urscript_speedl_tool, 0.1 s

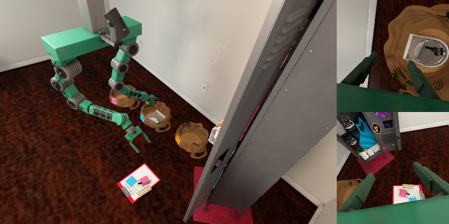R -96 1148 790, 65 57 -50, -61 0 -79, 104. L -31 1441 1564, 52 74 43, -56 68 -47, 80. Base. Camera 1709, 5 71 70, 100 -7 0

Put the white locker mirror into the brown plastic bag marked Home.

speedl(in_tool([0.000, 0.000, 0.000, 0.00, 0.00, 0.00]), a=5) # right
rq_move(0) # right
speedl(in_tool([0.004, -0.136, -0.143, 0.28, -0.02, 0.00]), a=5) # left
rq_move(1) # left
set_base([0.000, 0.000, 0.00])
